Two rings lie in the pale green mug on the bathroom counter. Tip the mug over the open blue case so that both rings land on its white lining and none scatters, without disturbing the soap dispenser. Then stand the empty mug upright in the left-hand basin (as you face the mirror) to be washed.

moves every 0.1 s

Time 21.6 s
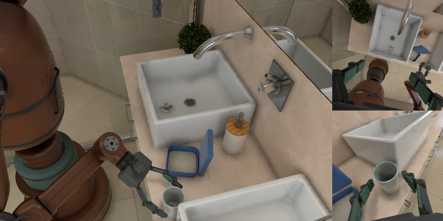C547 R502710346572557461453500412096e391677310 L488601460500600500524500403138e410560496

R510518495
hold
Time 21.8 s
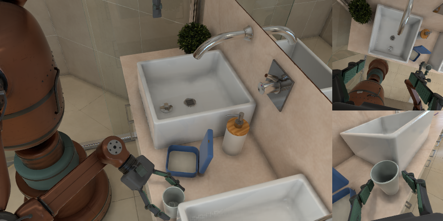C547 R504713346573557462453500412096e392678311 L488601460500600500524500403138e410560496

hold
hold
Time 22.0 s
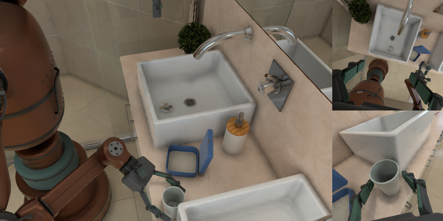C547 R504713345573557462453500412096e391678311 L488601460500600500524500403138e410560496

R500500500
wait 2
R500500500500500500460
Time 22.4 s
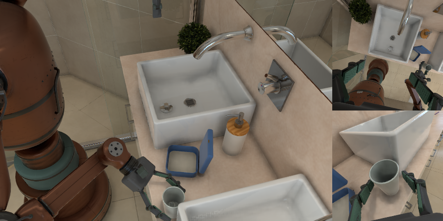C547 R504714345573557462453500412096e391678311 L488601460500600500524500403138e410560496

R500500500500500500460
R500500500500500500460
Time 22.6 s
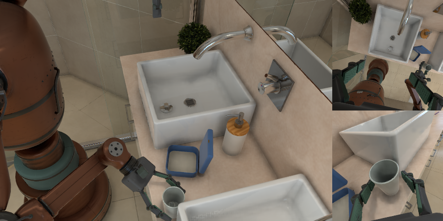C547 R505714345573557462453500412088e391678311 L488601460500600500524500403138e410560496

R499499500500500500463
hold
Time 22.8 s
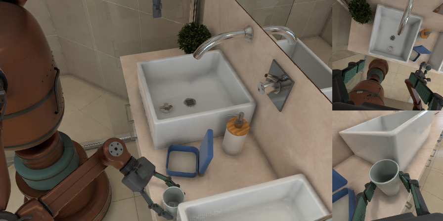C547 R505714345573557462453500412072e391678311 L488601460500600500524500403138e410560496

hold
hold
